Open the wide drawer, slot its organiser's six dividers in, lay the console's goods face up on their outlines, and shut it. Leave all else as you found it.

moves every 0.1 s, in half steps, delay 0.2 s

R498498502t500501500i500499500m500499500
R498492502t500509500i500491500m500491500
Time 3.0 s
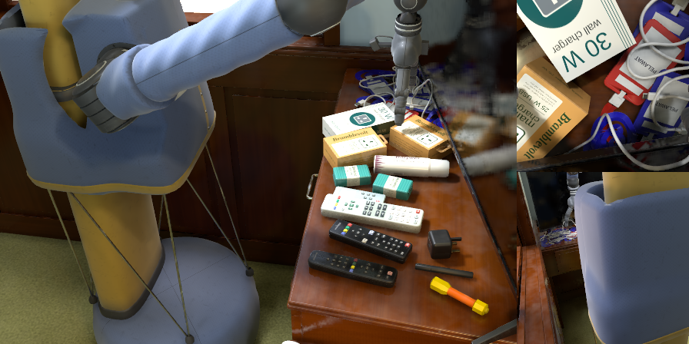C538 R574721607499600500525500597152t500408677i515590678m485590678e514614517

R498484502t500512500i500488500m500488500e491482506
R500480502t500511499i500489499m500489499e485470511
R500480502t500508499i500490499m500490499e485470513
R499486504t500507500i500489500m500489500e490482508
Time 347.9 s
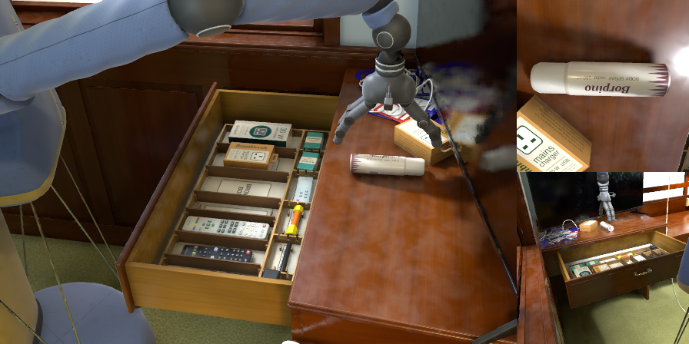C538 R557721560500600500402500521152t500391665i515607667m485608667e471602496

hold
hold
R500512502t500503502i500497502m500497502
R502528502t500501501
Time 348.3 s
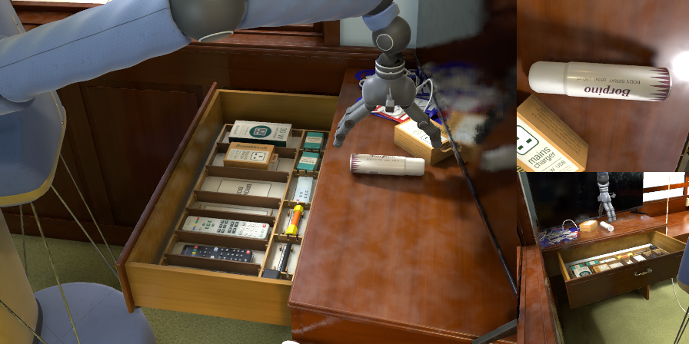C538 R557722560500600500402500518152t500391665i515607667m485608667e472603495

R500540500t500502502
R500540500t500502501i500497502m500497502
R498536502t500507504i500493504m500493504
R497528504502500498500t500501501i500501500m500500501
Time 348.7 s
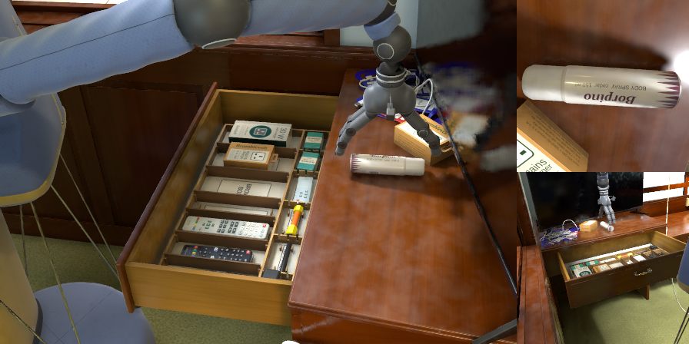C538 R557730560500600500402500519152t500393667i515604669m485605669e474608495

R498516502i500502499m500502499
hold
hold
Rt500504503i500495503m500494504
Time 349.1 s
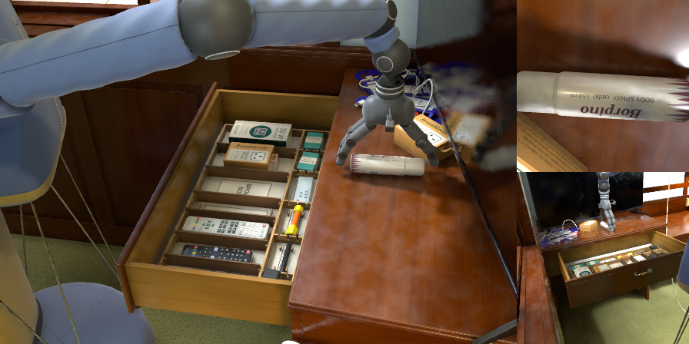C538 R557734560500600501402500519152t500395668i515604670m485604670e474611494

Rt500505504m500494504
Rt500505504i500495504m500494504
Rt500506504i500496503m500494504
Rt500507504i500496503m500494503
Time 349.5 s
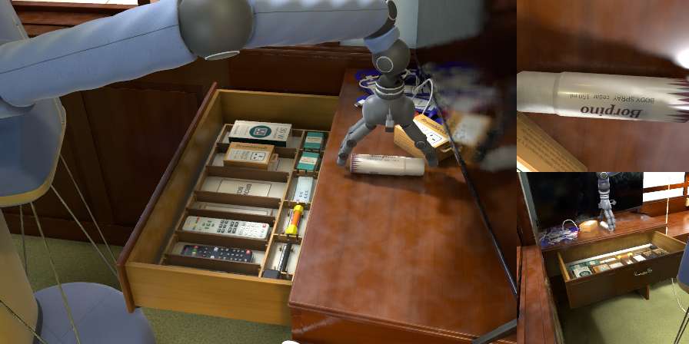C538 R557734560500600501402500519152t500398671i515600672m485600673e474611494

Rt500507503i500494503m500494503
Rt500501500i500494503m500494503
Rt500499499i500494503m500500501
Rt500500499i500499500m500499500
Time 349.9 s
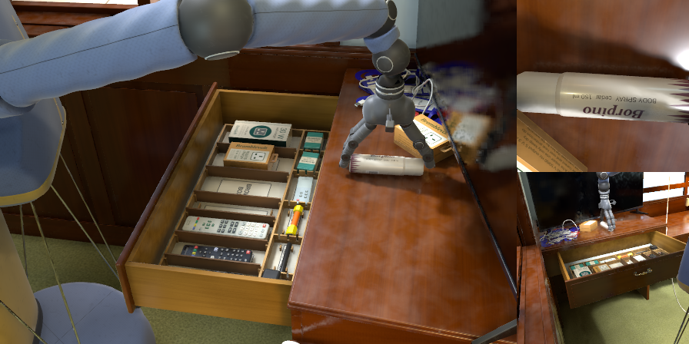C538 R557734560501600501402500519152t500404675i515595675m485595676e474611494

Rt500506503i500498501m500497501
Rt500511505i500495502m500492503
Rt500515506i500491504m500489504
Ri500490504
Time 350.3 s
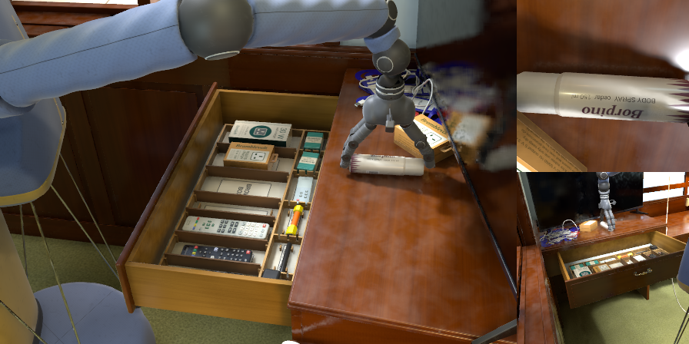C538 R557734560500600501402500519152t500404674i515594676m485594676e474611494

Rt500516506i500488505m500487505
Rt500515506
Ri500489504
hold
Rt500516506m500489504
hold
Ri500490504
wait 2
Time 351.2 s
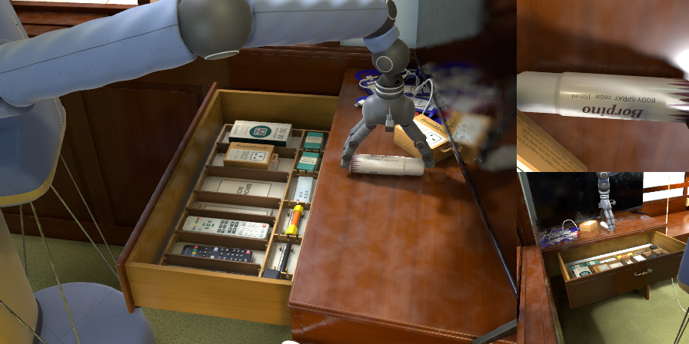C538 R557734560501600501402501519152t500405675i515593677m485593677e474611494

hold
hold
hold
hold
hold
hold
hold
Rt500517506
hold
Rt500516506
hold
Ri500490504m500488505
Rt500516506
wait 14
Rt500517506
hold
hold
hold
hold
hold
Ri500490503
R496498501
R496486501
R495472503
R480462506
R459462510
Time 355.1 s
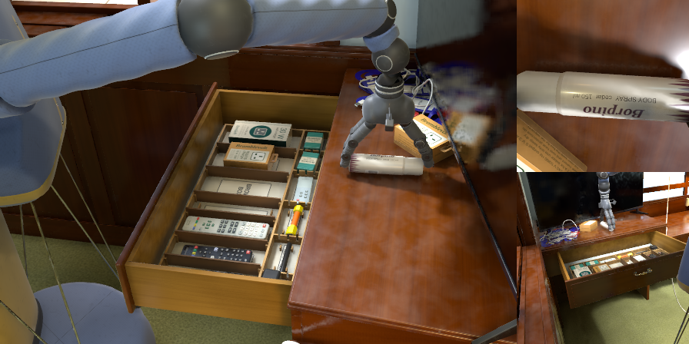C538 R557732560501600501402500519152t500406675i515593676m485594677e474609493

R428472514500502500500e483476472
R402482519
R388488520
R387488522
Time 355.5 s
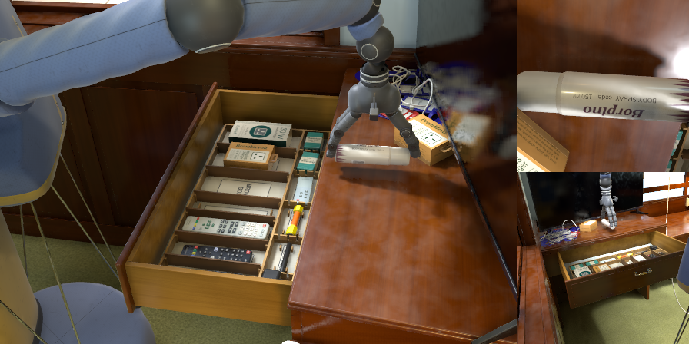C538 R547727562501600500402501519152t500406675i515593676m485594677e471605489

R387492522e484490466
R389490522499502504500e485488472
R387488524i500490504e487490475
R387490522e487494475
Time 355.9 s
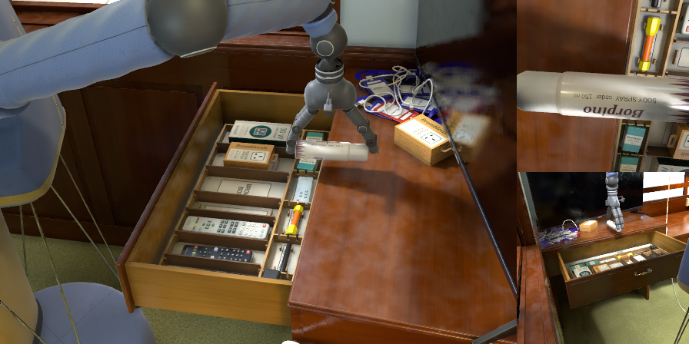C538 R524725566502600500402502519152t500406675i515593676m485594677e466601479

R385490522e488494477
R385490522e489494482
R387492522e494498489
R387500522501502504500e496500491
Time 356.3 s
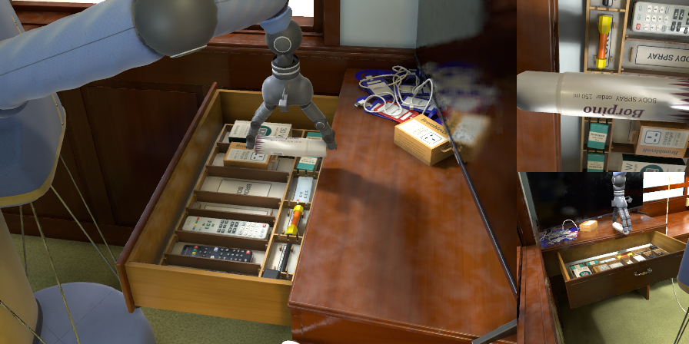C538 R501723570502600500402502520152t500406675i515593676m485594677e463598474

R391514523e502506498
R396532520e511518506
R411558517e522536515
R428578514500500502500
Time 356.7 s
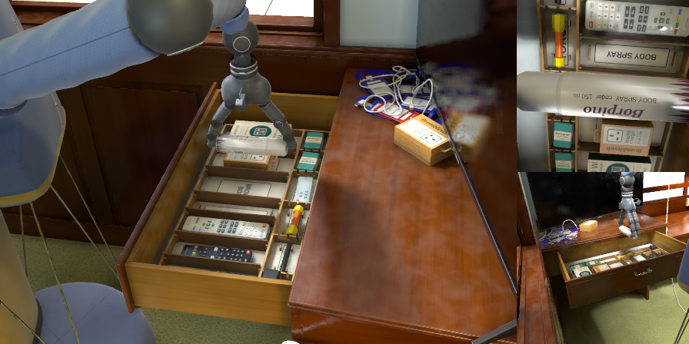C538 R479724573501600500402501521152t500406675i515593676m485594677e462597473

R451594510
R470600506m500488504e535572519
R485602503e532574515
R493594503e527570510
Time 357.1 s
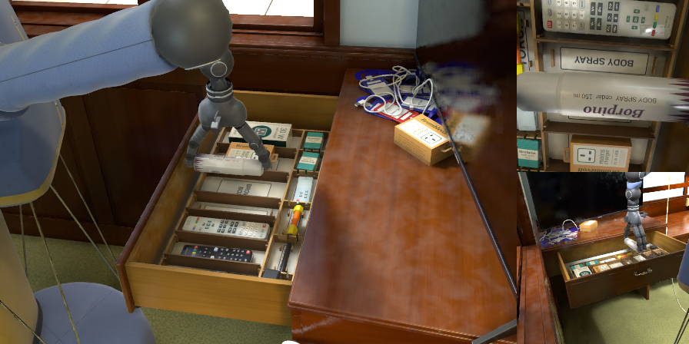C538 R466742576501600500402501521152t500406675i515593676m485594677e468606478

R496574501e520558504
R498548502
R498524500
hold
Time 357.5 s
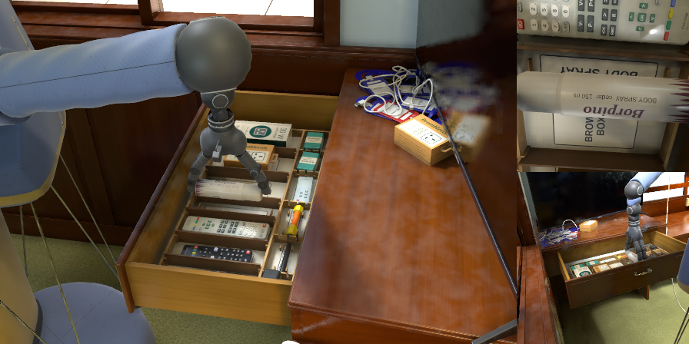C538 R465761576500600500402500521152t500406675i515593676m485594676e474621482

hold
hold
hold
hold
hold
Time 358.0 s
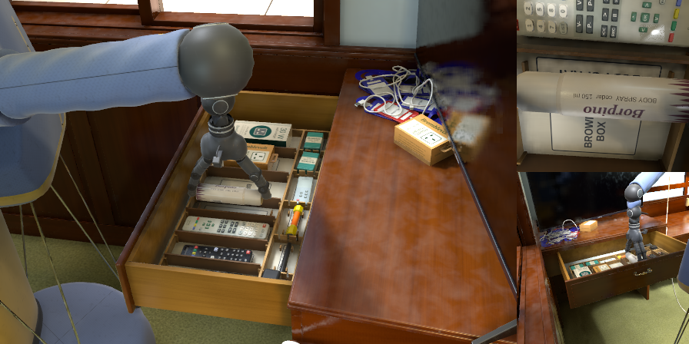C538 R465762576500600500402500521152t500406675i515594676m485594676e474622482

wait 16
Rm500487505
hold
hold
hold
hold
hold
Ri500490504
hold
hold
R502504502
R507516504500502500500
R509528504
R505534503
R500532502
R498530502500500500500
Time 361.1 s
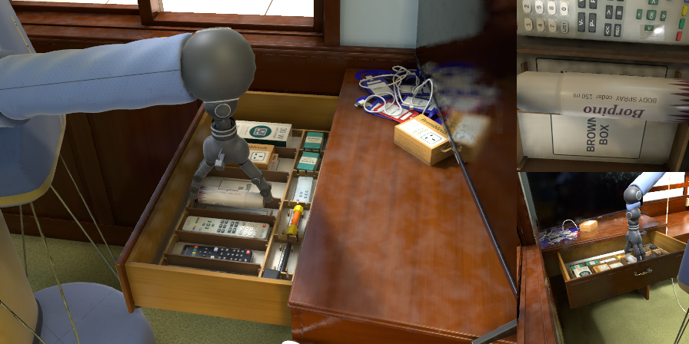C538 R466766576500600500402500522152t500406675i515594676m485594676e475625483

R498522502e504516503
R498514502
R498508502
hold
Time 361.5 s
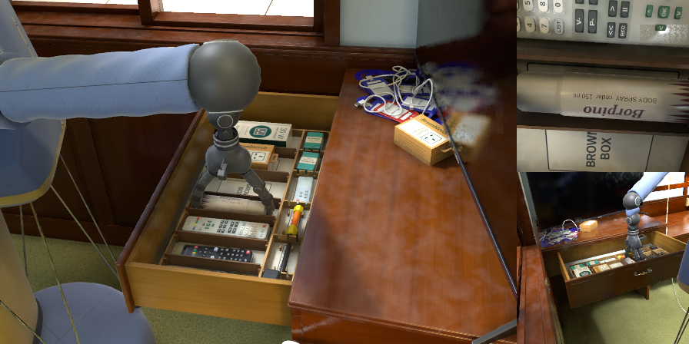C538 R466773576500600500402500522152t500406675i515594676m485594676e477630484

hold
hold
hold
hold
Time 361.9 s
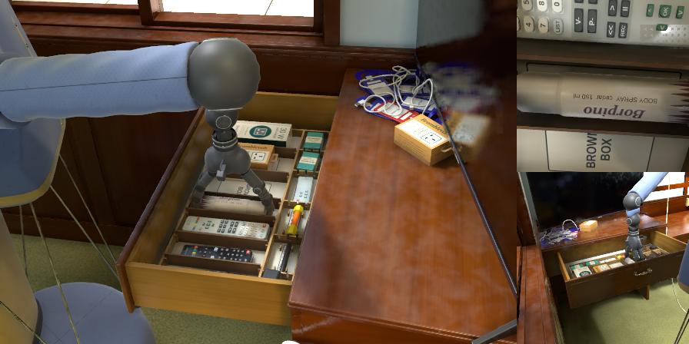C538 R466773576501600500402501522152t500406675i515594676m485594676e477630485

hold
hold
Rt500516506
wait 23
R498498502500500500500
hold
hold
hold
hold
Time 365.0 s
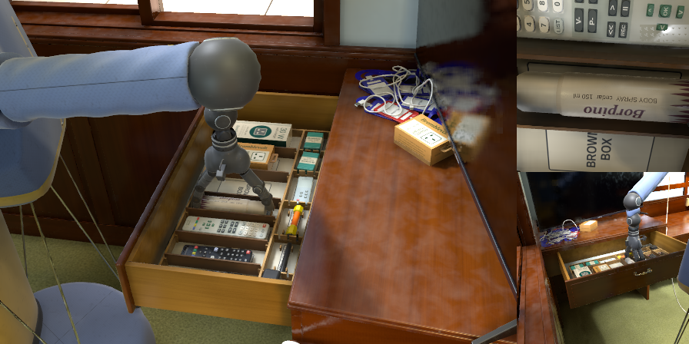C538 R466773576502600500402502522152t500406675i515594676m485594676e477630485

R498498502500500500500
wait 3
Rt500510504i500493503m500491504
R500502502500500502500t500502501i500498501m500498501
R500506500499500504500t500499500i500501499m500501499
Rt500498499i500502498m500502498
Rt500497499i500503498m500503498
Rt500498498i500503498m500503498
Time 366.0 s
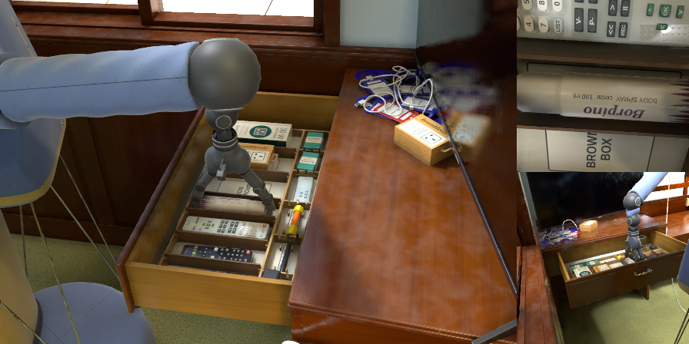C538 R466773576501600500402501522152t500405675i515595676m485596676e477630485

hold
R498498502t500497498i500500501m500501500
R498494502t500498499i500499501m500498501
R498482502t500499500
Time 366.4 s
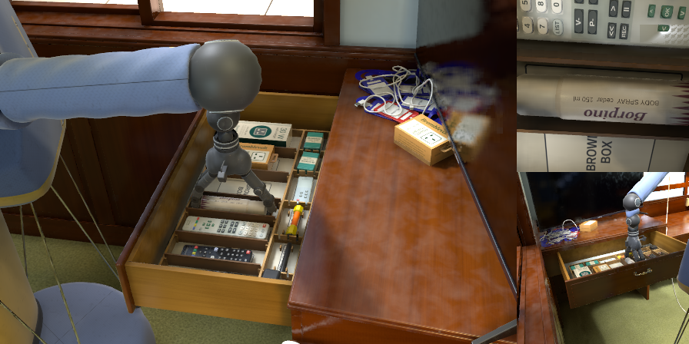C538 R466774576500600500402500522152t500402673i515598673m485599673e477631484

R498470502t500501501m500498501
R498464502
R498460502
R498456502t500501500
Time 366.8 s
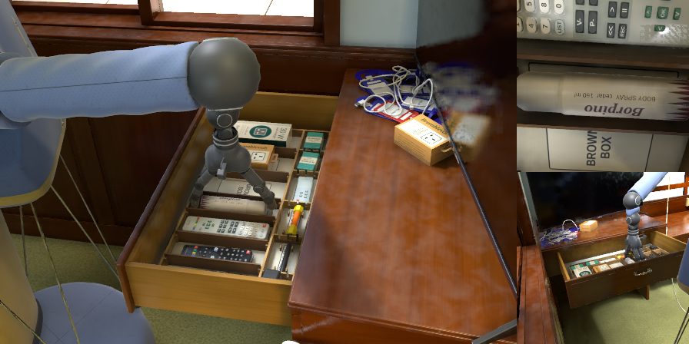C538 R466771576500600500402500522152t500400672i515597674m485597674e476629484

R500444502e487460485
R500424502500502500500e481446484
R500406502e475438481
R504396503500504500500e471436480
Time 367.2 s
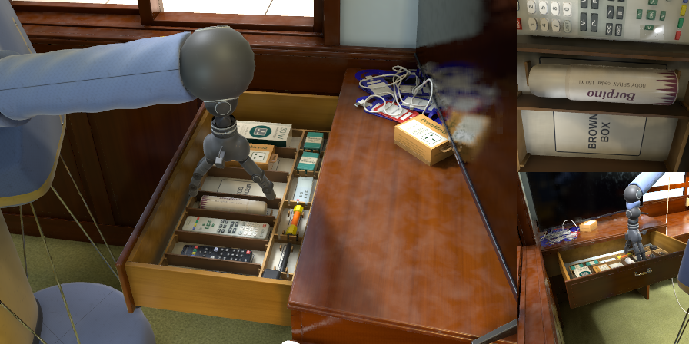C538 R466762576500600500402500522152t500402673i515597674m485597674e474622482

R520396504500506500500t500505503i500494503m500495503e470438476
R546408503502512500500t500511504i500488504m500489504e472452478
R571428504502518500500m500489503e479468481
R589452502502520498500t500508502i500491502m500490502e488484489
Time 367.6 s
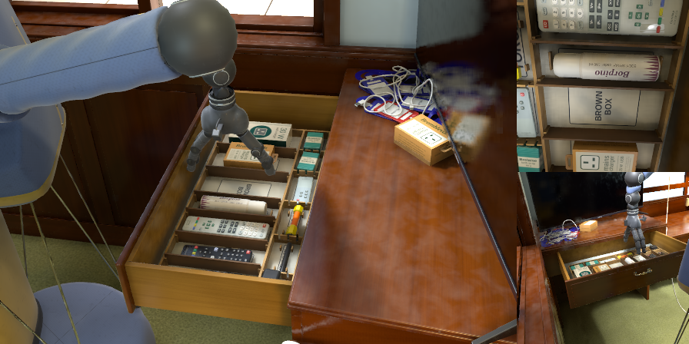C538 R469739576501600501403501526152t500404674i515595676m485595676e467606477

R599470504503522496500t500502500i500495500
R606480503503522496500t500502500i500497500
R606484503503522496500t500499500e506508509
R606484503501524496500t500503502i500497501m500496501
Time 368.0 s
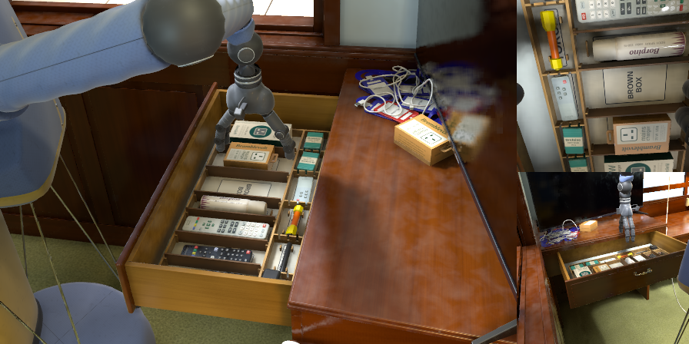C538 R486730577501600503408500538148t500414677i515584678m485584678e465603475

R606484503501524494500t500501500i500499500m500501500
R606484503503522495500t500504501i500497501m500498501
R606484501503522495500t500506501i500495501m500496501e514512523
R606484501503524495500t500499500i500501500m500501500e514508529
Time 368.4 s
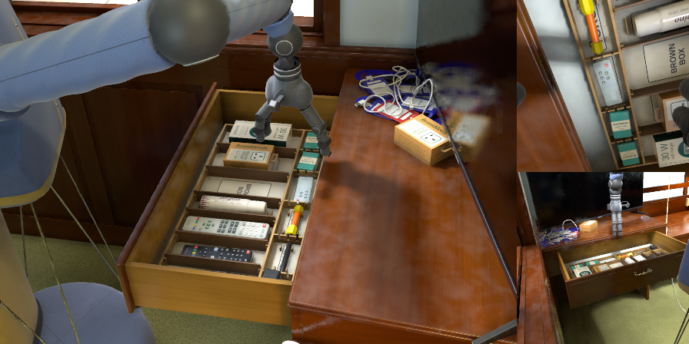C538 R511727577503600504416501555144t500415678i515581679m485582679e468605479

R606484503503524495500t500498499i500503499m500501499e516510534
R606484503503524495500t500498498e517514538
R606482503501522494500m500501499
R606482503501522494500
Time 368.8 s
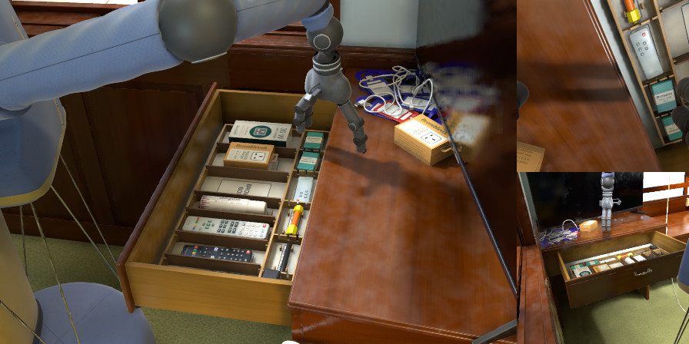C538 R531725577505600505425500567142t500416678i515580679m485582679e470606484

R606484503503522495500
R606484503503524495500
R605482505501524494500e521522568
R601482504501522494500e520520573
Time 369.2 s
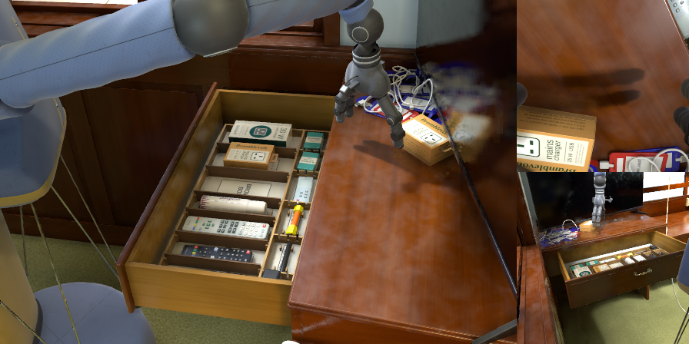C538 R553722578508600506437500578143t500417676i515582678m485582678e473609494

R587484505501518494500e517522569
R559494502501516494500e515524548
R532502502501512496500
R512502500
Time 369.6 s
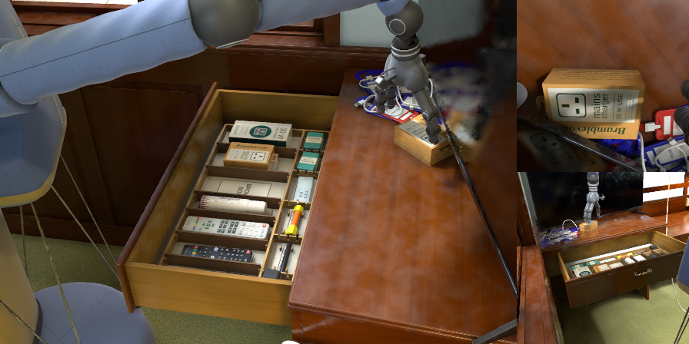C538 R574719578510599507450499587143t500416676i515582678m485582678e477613507

hold
hold
hold
hold
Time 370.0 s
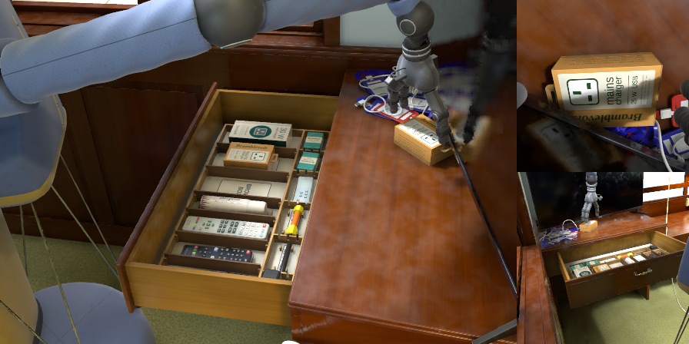C538 R578720578512599507455499589143t500416676i515582678m485582678e478614510

R497514505500500498500t500501500i500499500
R496530509t500505501i500497501m500497501
R496542509t500502500i500497500m500497500
R497542505t500503501i500498501m500498501
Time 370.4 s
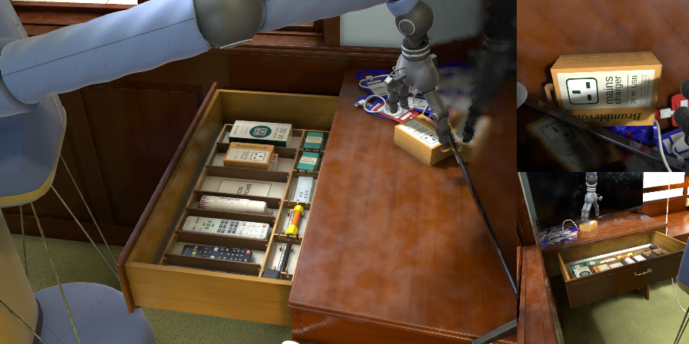C538 R578721579512599507455500589143t500417676i515582678m485583678e478615510

R497538504498500498500t500505502i500496501m500496501
R498530502t500500501i500499500m500499500
R498518502t500503500i500497500m500497500
Rt500505501i500495501m500495501
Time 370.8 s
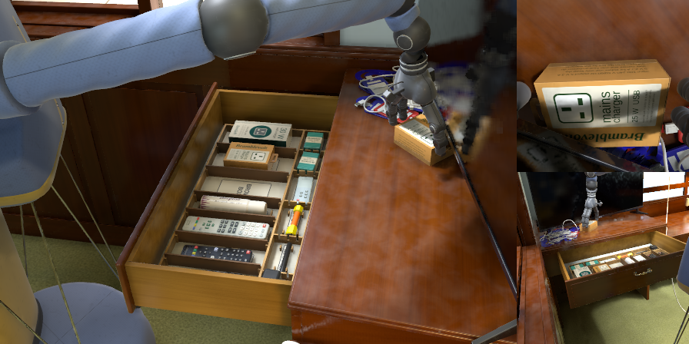C538 R578730580513599506455500589136t500421677i515579679m485580679e480620510

Rt500498499i500502499m500502499
Rt500500499i500499499m500499499
Rt500501499i500499499m500499499
Rt500503499i500496499m500497499
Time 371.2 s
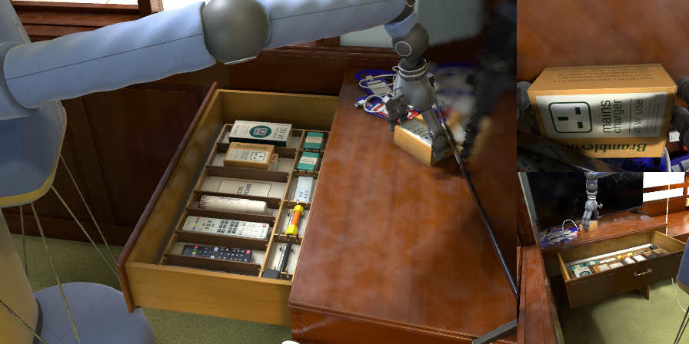C538 R578733580513599506455501589131t500423678i515576679m485577679e480622510

Rt500504500i500496500m500496500
Ri500495500m500496500
Rt500502500i500495500m500495500
Rt500497500i500495500m500499500
Ri500495500m500501500
Rt500501500i500499500m500499500
Rt500506501i500497501m500496501
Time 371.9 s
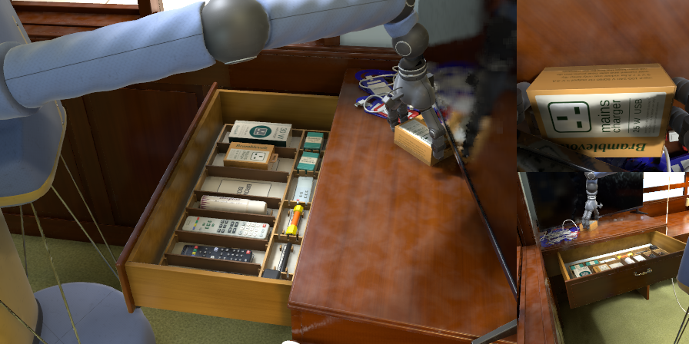C538 R578733580513599506455501589123t500424677i515569678m485572678e480622510

Rt500510501i500495501m500493501
Rt500510501i500492501m500492501
Rm500492501
Rt500509501i500491501m500491501
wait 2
R483496503
R467494501
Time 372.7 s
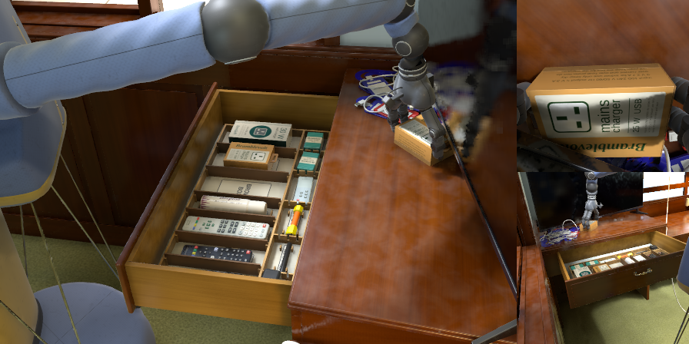C538 R578733580513599506455501589120t500427677i515567678m485571678e480622510

R455494501
R451494500e493492472
R449494502502500502500e493490474
R451484500
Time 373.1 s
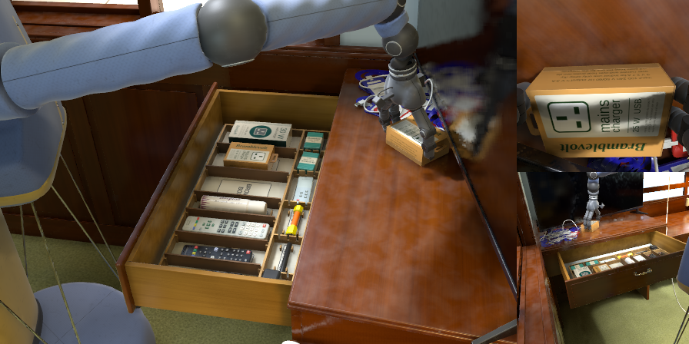C538 R572732579514599506455501589120t500427677i515567678m485570678e479620505

R463462501500498502500
R467446503500494500500
R445454509500488500500
R416474513500480502500
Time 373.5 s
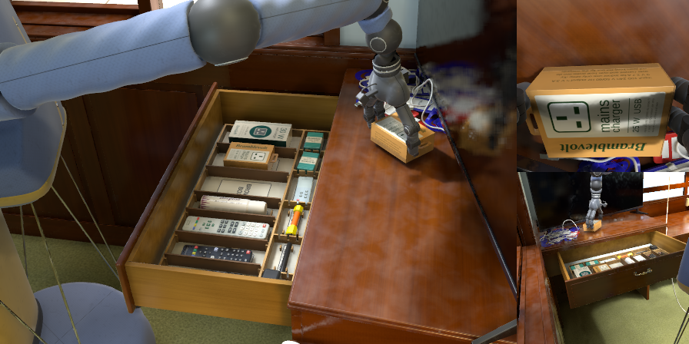C538 R563726580513599506453501588120t500427677i515567678m485570678e476614497

R395492515500476502500e484484458
R388498518500476502500e484486458
R384502517500476502500e486490460
R384504519500474502500e487494463
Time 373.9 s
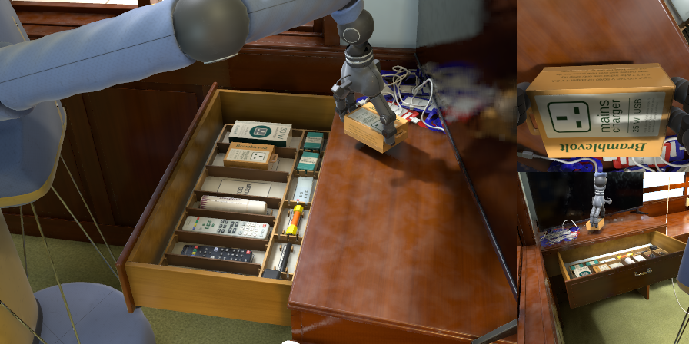C538 R543723582513599508440501580120t500426677i515567678m485570678e472609488

R384504517500474502500e488498467
R384504519501474504500e488494471
R384502517501476504500
R384502517500476502500
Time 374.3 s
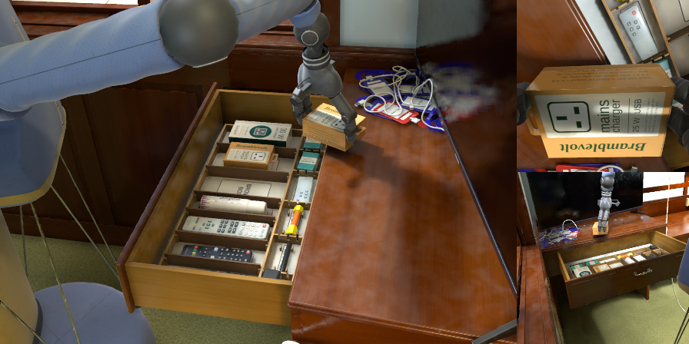C538 R523724585512599510428502570120t500427677i515567678m485570678e469607482

R384502519500474502500
R384504519499474504500e496498491
R388512518499474504500e499500496
R390524518500476502500e504508501
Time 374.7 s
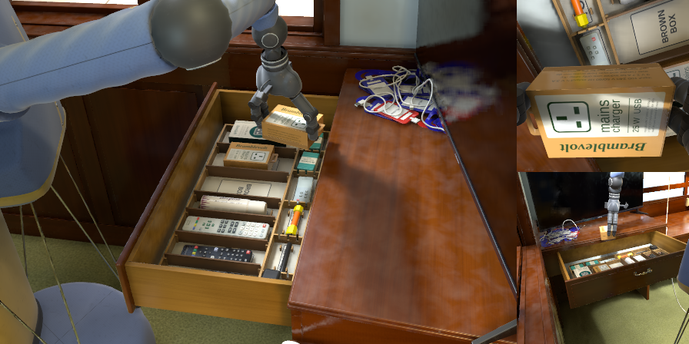C538 R496725588509599511416501554120t500427677i515567678m485570678e467605477

R397544516500478502500e511524504
R409562514500480502500e518536512
R428582512500482502500e525552515
R447594510502486502500e527564516
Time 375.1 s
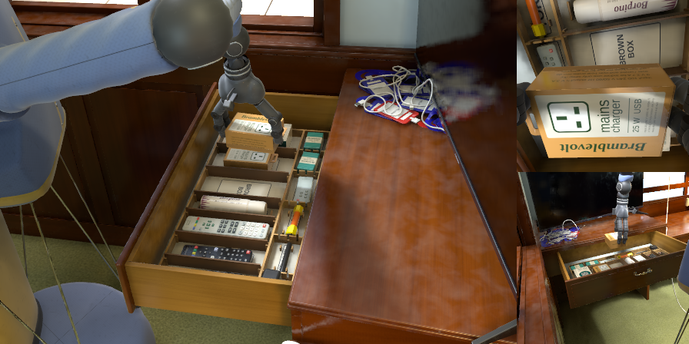C538 R478731591507599512409502541120t500427677i515567678m485570678e468606479

R469598504502492502500
R484592501500496500500
R494572501500498500500
R496548501
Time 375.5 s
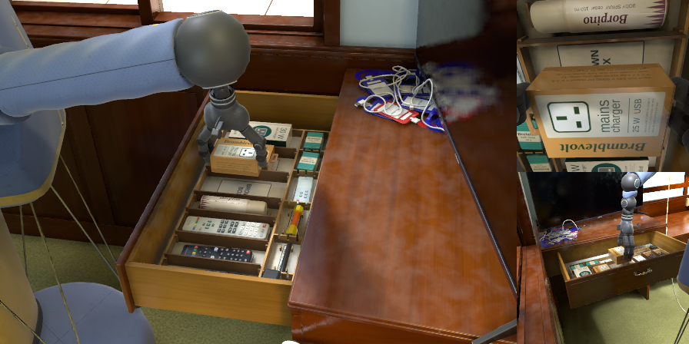C538 R468754592505599513406501533120t500427677i515567678m485570678e475621484

R498522502
hold
hold
hold
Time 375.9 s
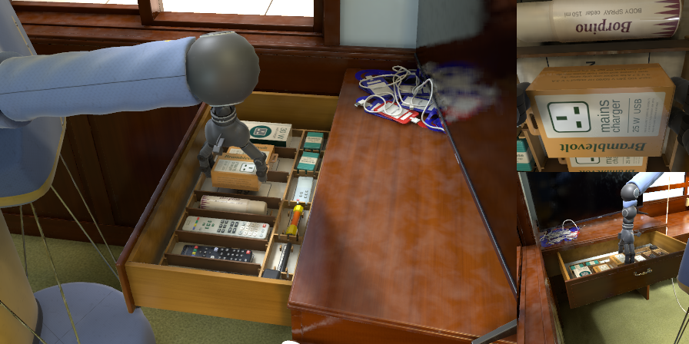C538 R468760592505599513405500533120t500427677i515567678m485570678e476627485

R500510502e502508502
R499524504e505516505
R497532504e506524501
R498532502
R498530500
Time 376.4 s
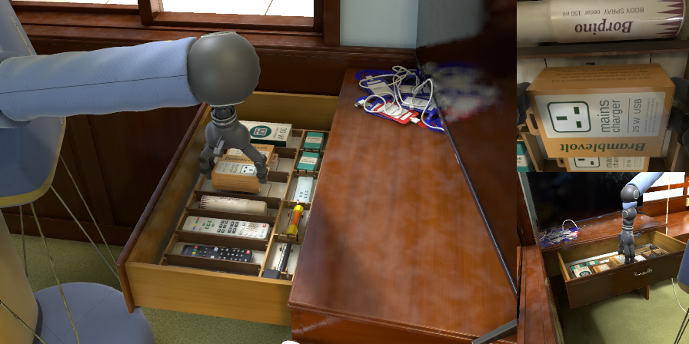C538 R468763593505599513405500533120t500427677i515567678m485570678e477628486

R498526500
R498518502
R500510502
hold
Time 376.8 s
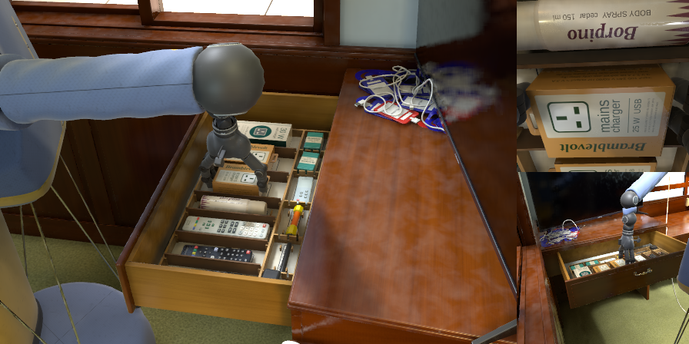C538 R468770592505599513405500533120t500427677i515567678m485570678e478633486

R498500500
hold
hold
R498500502t500508501i500494500m500494501
Rt500503500i500498500m500498500
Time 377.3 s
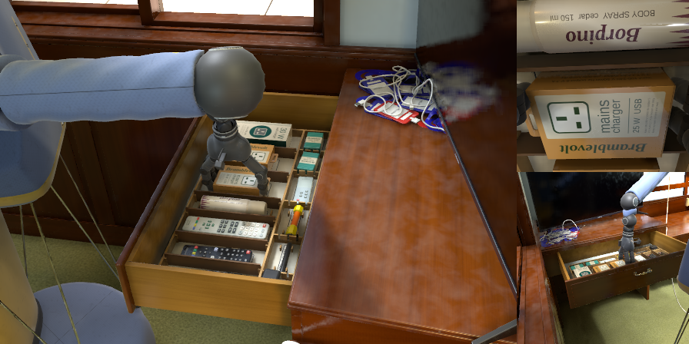C538 R468772593505599513405500533123t500425676i515569678m485572678e478635487

Rt500499500i500501500m500501500
Rt500498500i500502500m500502500
Rt500497500i500503500m500503500
Rt500497500i500504500m500504500
Ri500505500m500502500
Rt500499500i500505500m500501500
Rt500501500
Rm500501500
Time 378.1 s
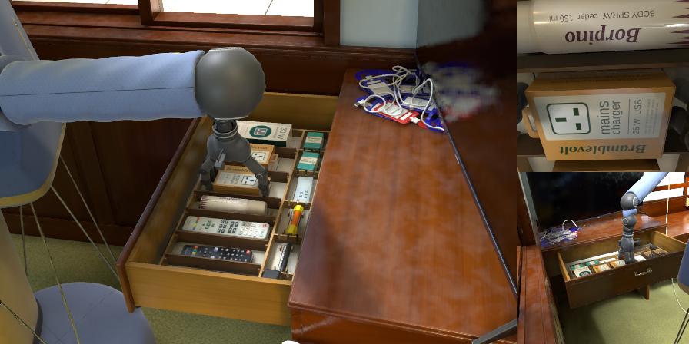C538 R468772593505599513405500533130t500422676i515573678m485575678e478635487

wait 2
R498494502
R498484502
R498470502
R500462502
R500458502e492468490
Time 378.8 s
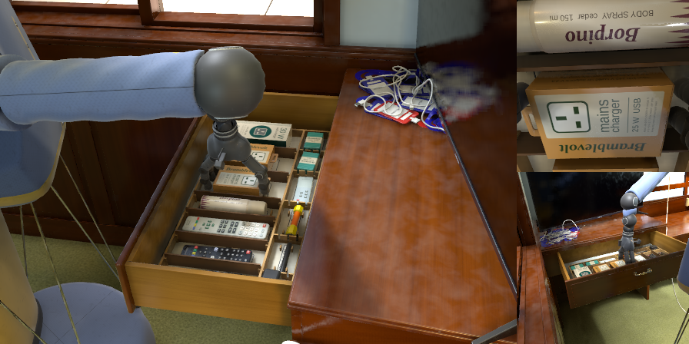C538 R468771593505599513405500533130t500423676i515575678m485575678e478634486

R498450502500502500500e490462490
R497438504e488458489
R495416505500506500500e484448489
R491404506500510500500t500505500i500497500m500496500e480438488
